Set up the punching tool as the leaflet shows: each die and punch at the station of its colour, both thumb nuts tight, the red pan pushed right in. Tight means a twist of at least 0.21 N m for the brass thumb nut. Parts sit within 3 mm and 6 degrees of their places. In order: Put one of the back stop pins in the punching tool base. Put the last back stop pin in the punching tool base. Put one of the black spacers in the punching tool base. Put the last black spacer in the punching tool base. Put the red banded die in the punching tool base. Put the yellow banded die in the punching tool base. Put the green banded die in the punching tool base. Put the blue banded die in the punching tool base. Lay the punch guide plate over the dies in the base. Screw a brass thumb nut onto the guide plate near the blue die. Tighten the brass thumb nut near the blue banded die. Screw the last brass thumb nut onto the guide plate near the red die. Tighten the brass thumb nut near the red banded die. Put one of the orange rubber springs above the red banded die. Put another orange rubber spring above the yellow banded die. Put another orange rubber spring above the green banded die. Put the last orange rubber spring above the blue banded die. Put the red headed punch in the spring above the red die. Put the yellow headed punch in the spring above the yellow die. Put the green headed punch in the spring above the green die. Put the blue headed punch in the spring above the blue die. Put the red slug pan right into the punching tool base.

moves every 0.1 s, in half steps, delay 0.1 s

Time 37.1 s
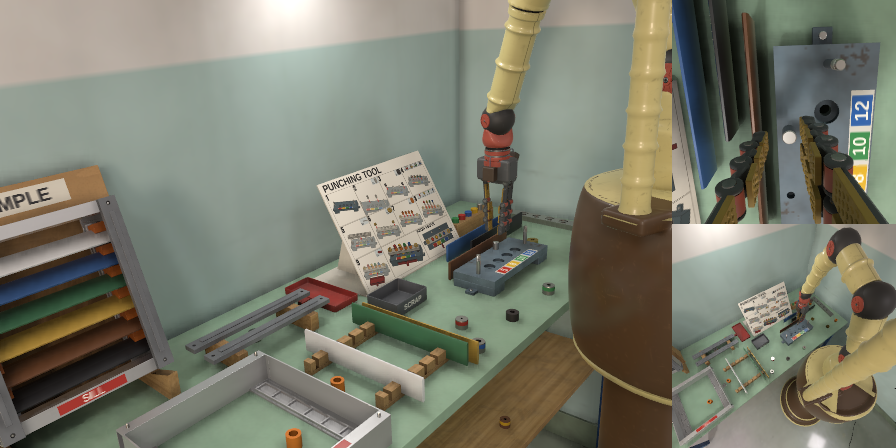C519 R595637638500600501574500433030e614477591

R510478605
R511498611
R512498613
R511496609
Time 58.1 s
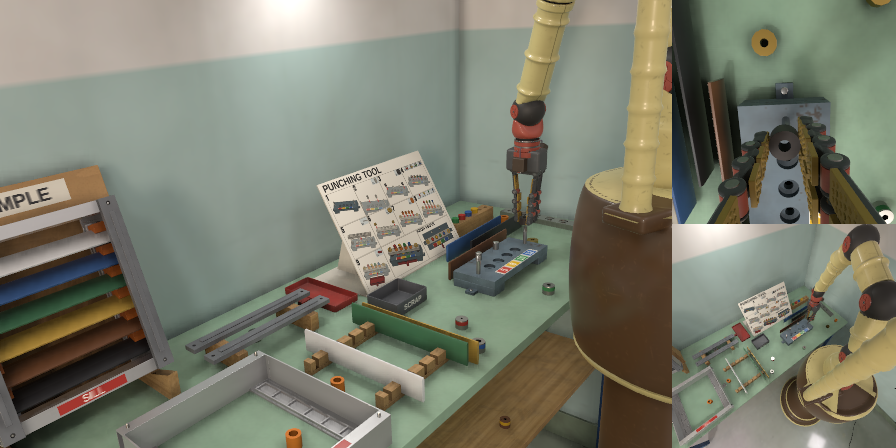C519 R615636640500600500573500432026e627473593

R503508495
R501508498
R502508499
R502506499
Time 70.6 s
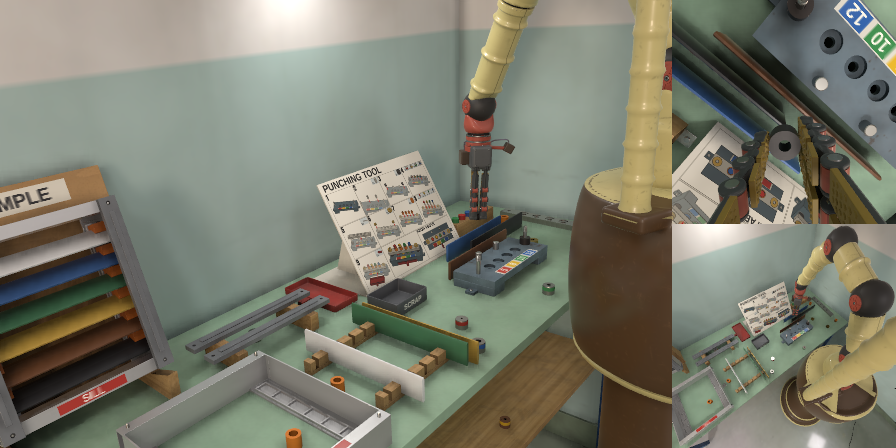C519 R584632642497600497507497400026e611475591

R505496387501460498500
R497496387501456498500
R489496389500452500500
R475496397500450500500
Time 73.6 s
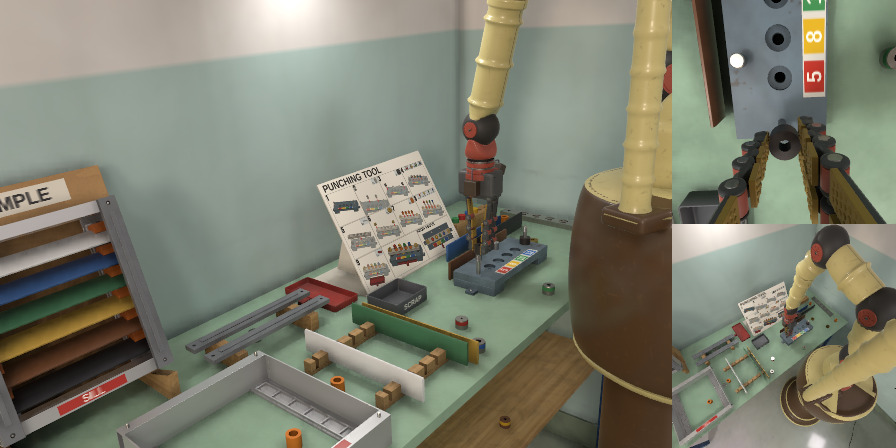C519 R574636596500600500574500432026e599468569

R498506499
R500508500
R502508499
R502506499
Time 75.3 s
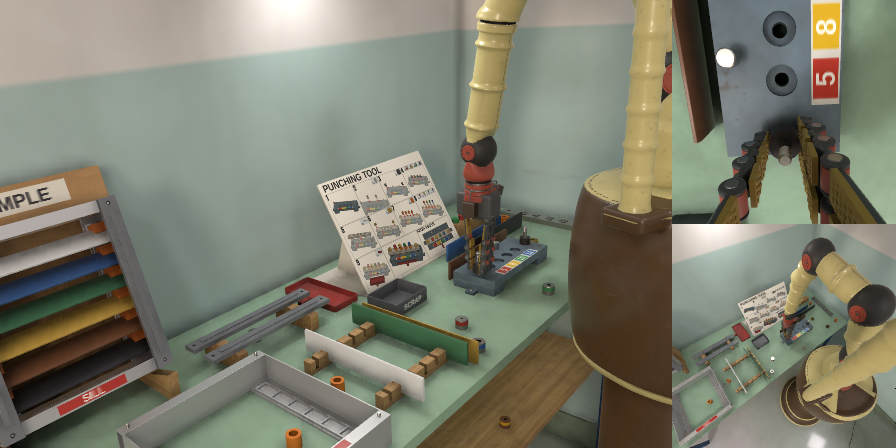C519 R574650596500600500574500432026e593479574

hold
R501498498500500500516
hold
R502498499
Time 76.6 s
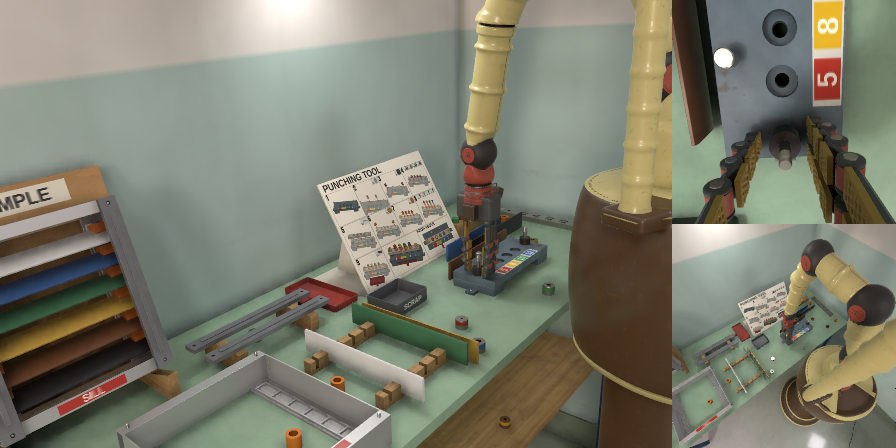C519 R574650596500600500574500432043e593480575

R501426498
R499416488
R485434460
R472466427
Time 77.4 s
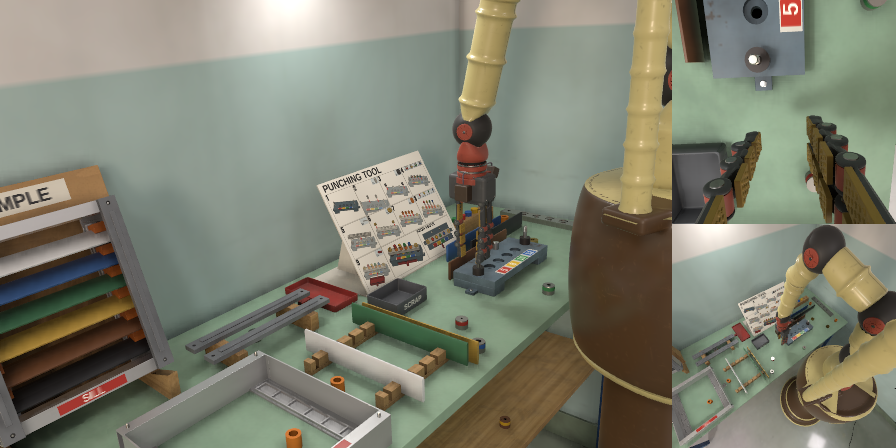C519 R565633575500600501574500432043e593464556

R466498405
R467500407
R471516423
R479532444
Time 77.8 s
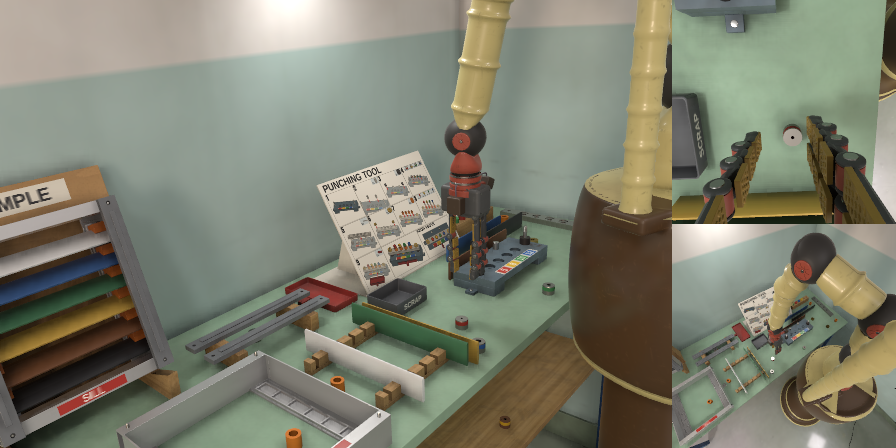C519 R557633555500600501574501432043e587464544

R490538470
R497532490
R504522499
R504512499
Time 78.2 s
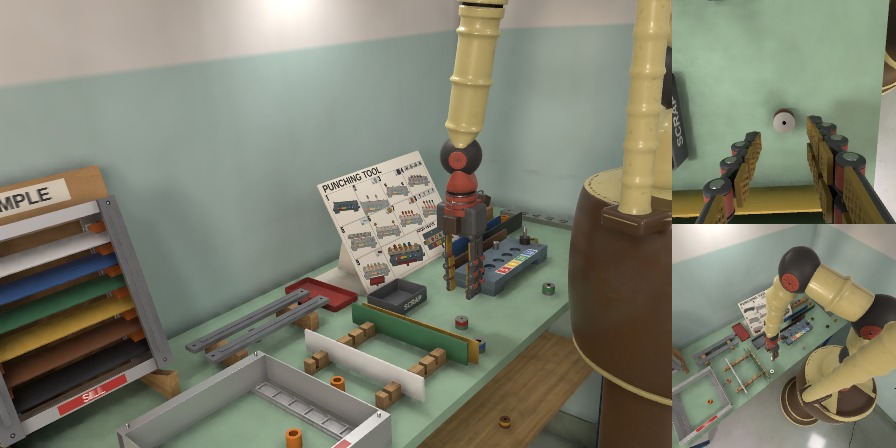C519 R555641550500600500574500432043e580470540

hold
hold
hold
hold
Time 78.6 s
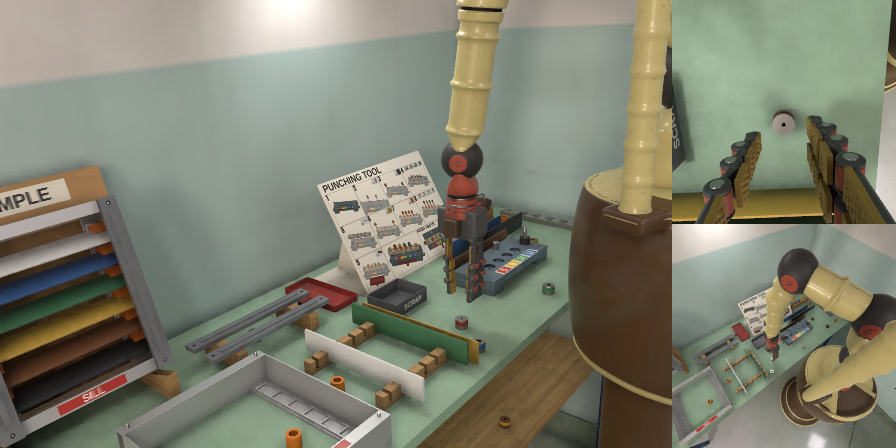C519 R555642549500600500574500432043e579472541

R501514498
R499532498
R499546498
R499550498
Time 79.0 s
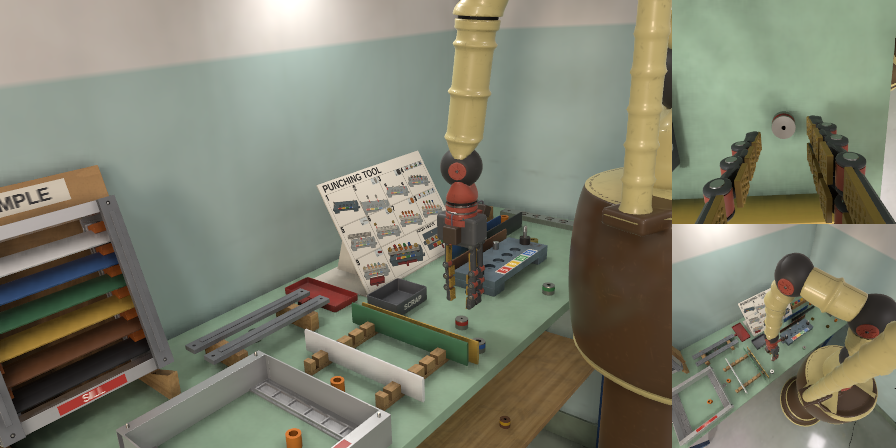C519 R554647549500600500574500432043e577475541

R501546498
R501534498
R504522499
R506512498
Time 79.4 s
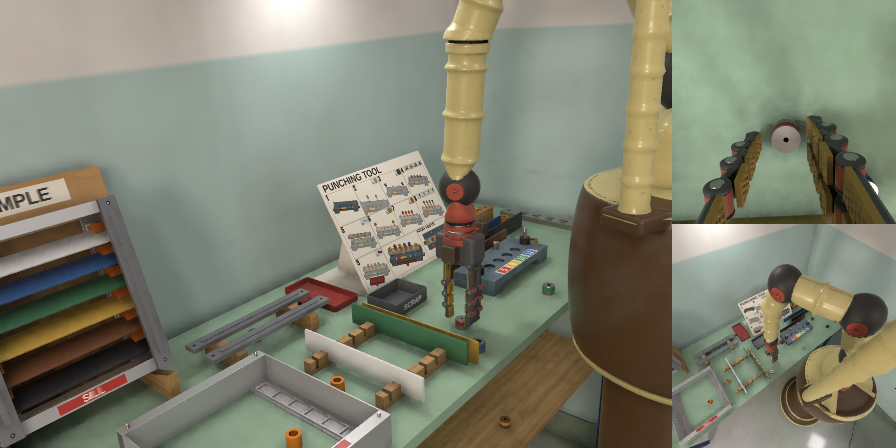C519 R554657549500600500574500432043e572484543

R502504499
hold
hold
hold
R504496499502500499460
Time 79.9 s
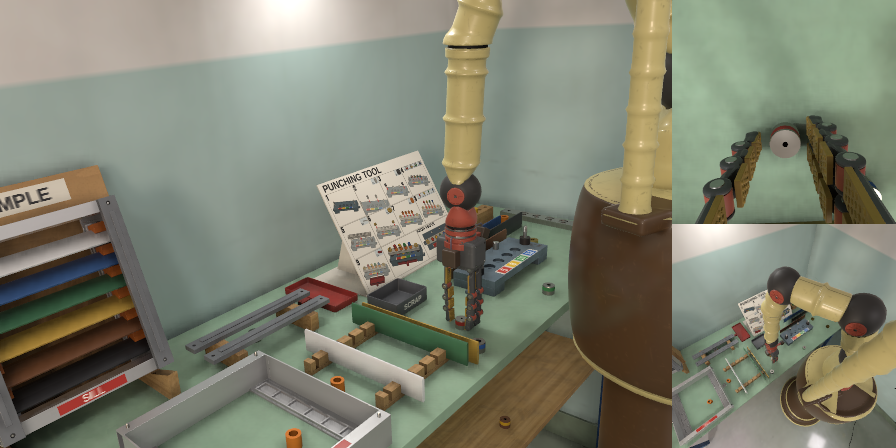C519 R554659549500600500574500432043e571486543

R504496499502500499460
R502498499500500500460
hold
hold
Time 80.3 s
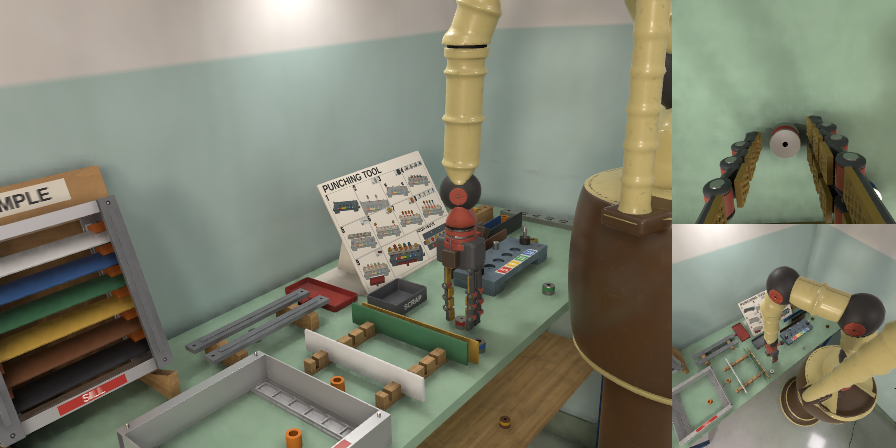C519 R554659549500600500574500432043e570486543

R502496499500500500460
hold
hold
hold
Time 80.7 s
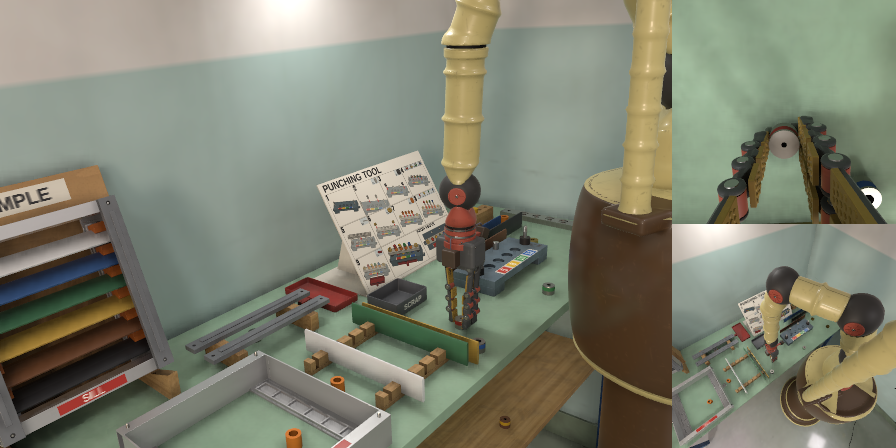C519 R554659549500600500574500432027e570486543

hold
hold
hold
R504474499
R504448499
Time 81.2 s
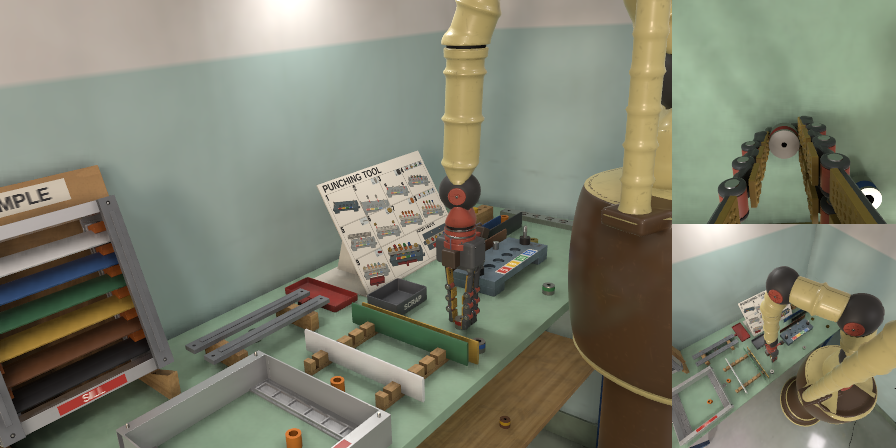C519 R554659549500600500574500432026e570486543

R502420499
R504404501
R510400514
R519410532
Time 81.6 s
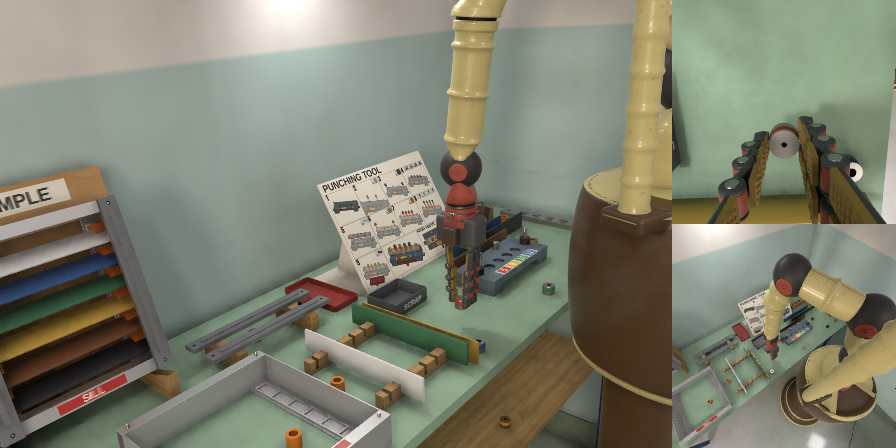C519 R554644549500600500574500432026e578473541

R531438560
R541470582
R548490593
R550496594
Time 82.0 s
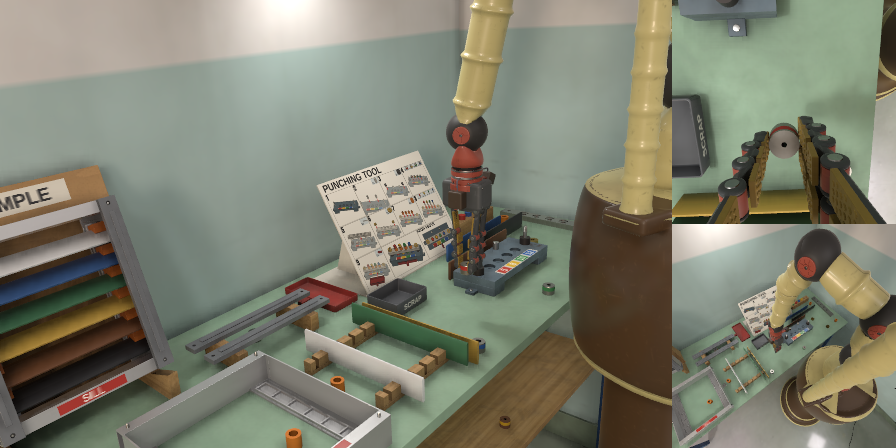C519 R560631561500600500574500432026e589462546

R552496594
R552496594502500499500
R550498594
R550500594
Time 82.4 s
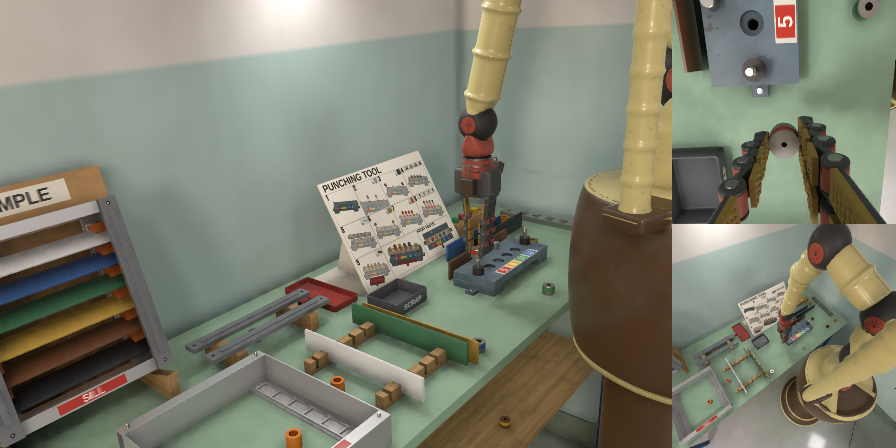C519 R570630581500600499574500432026e597462559

R550506592
R546518587
R536540563
R521558534
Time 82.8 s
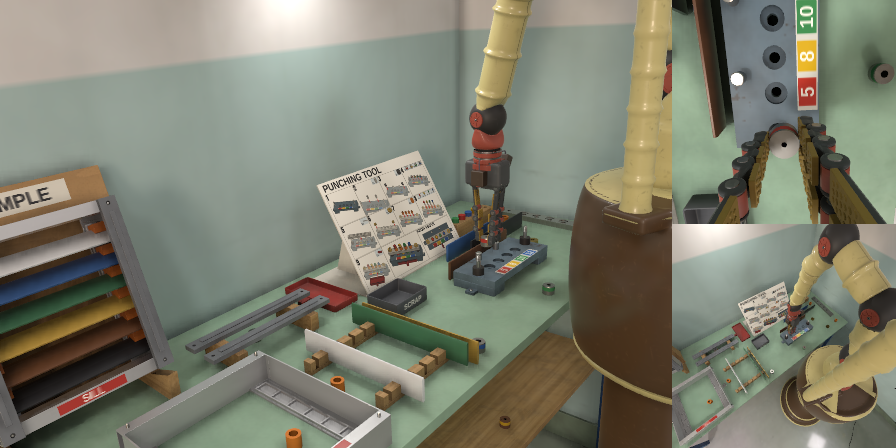C519 R580632601500600499574500432026e604465571

R509554512
R504538501
R502522499
R504514499
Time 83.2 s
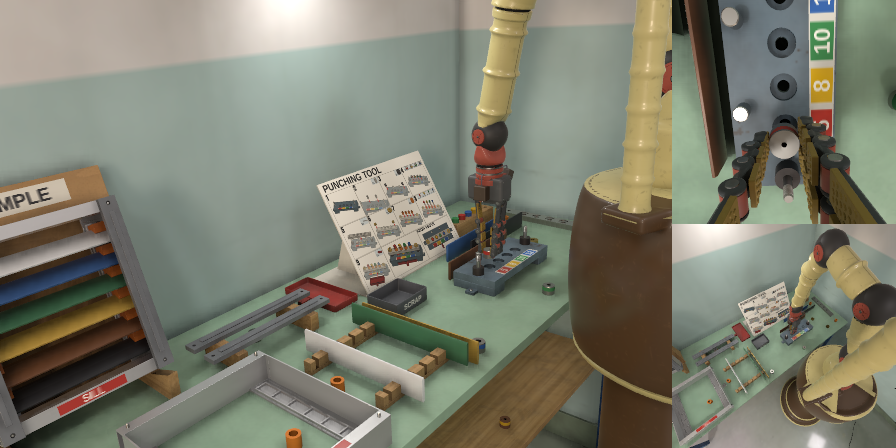C519 R583643606500600500574499432026e602475579

R504510499
R504506499
R502502499
hold
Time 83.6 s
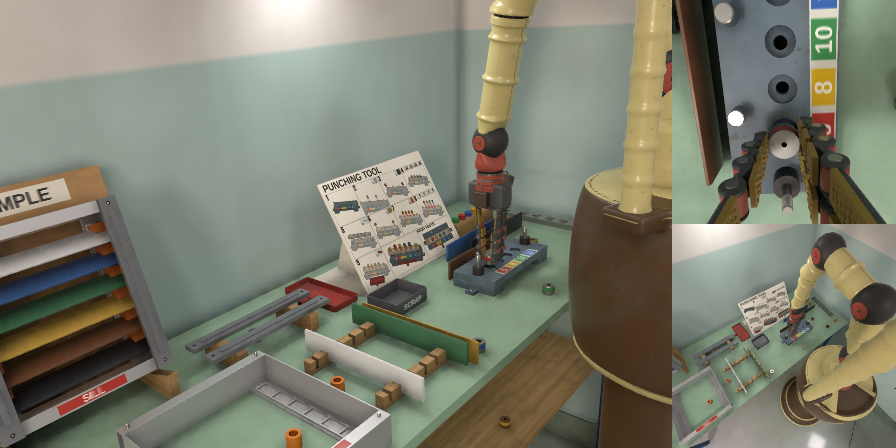C519 R583646606500600500574500432026e601477580

R502498499
hold
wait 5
R504500499
R506506498
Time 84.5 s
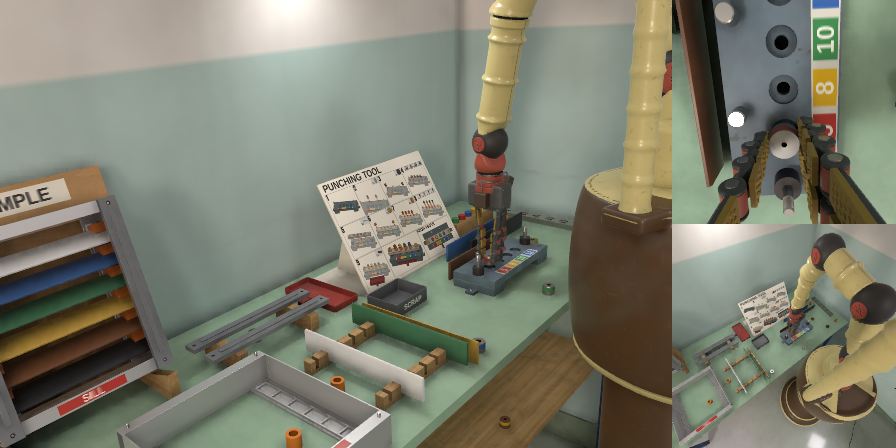C519 R583647606500600500574500432026e601477580

R506508498
R504508499
R504508499
R503508497
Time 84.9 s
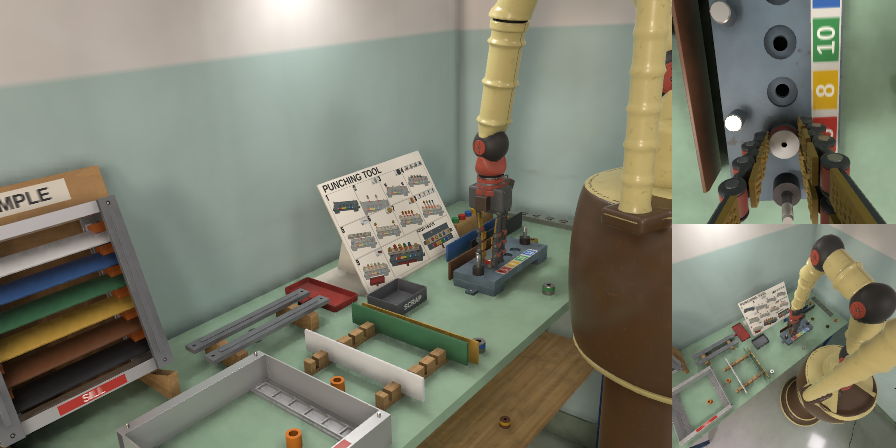C519 R583649606500600500574500432026e600479581

R501504498
hold
hold
R502498499500500500518
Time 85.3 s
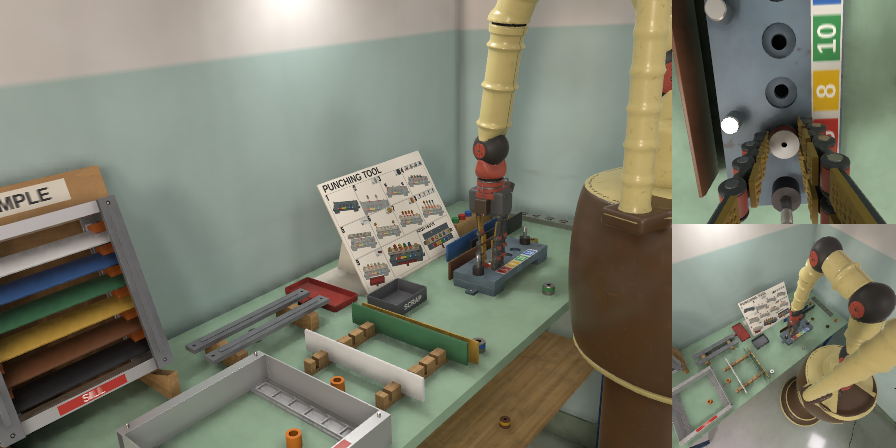C519 R583651605500600500574500432026e600481582

hold
hold
hold
hold
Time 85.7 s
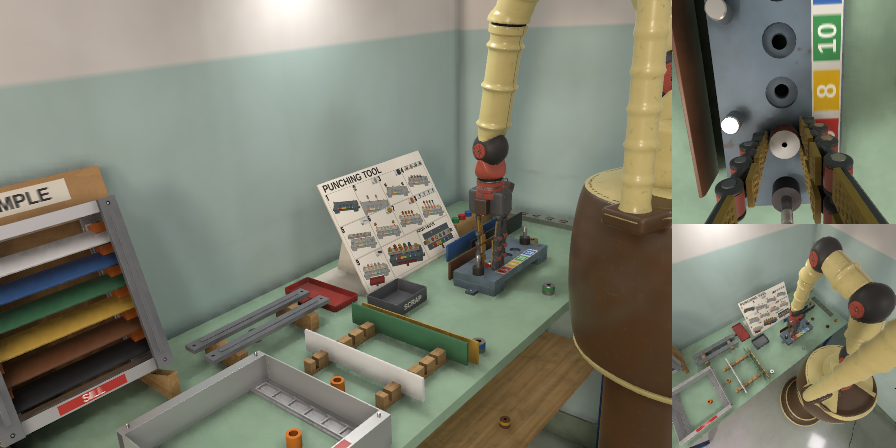C519 R583651606501600500573500432033e600481582

hold
R504496499
hold
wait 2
R502474499
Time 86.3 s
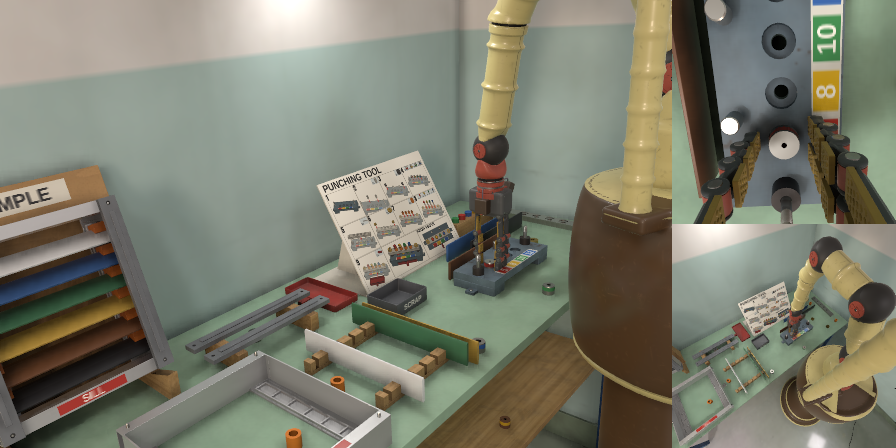C519 R583651606500600500573500432045e600481582

R499448498
R484426494
R467420484
R437438475
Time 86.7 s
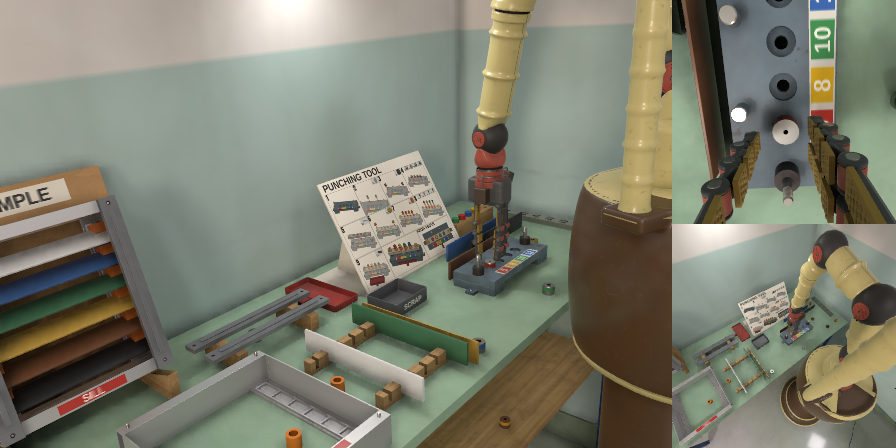C519 R582642605500600500573500432045e602473577

R415466467
R403488464498500501500
R401494462
R402498460
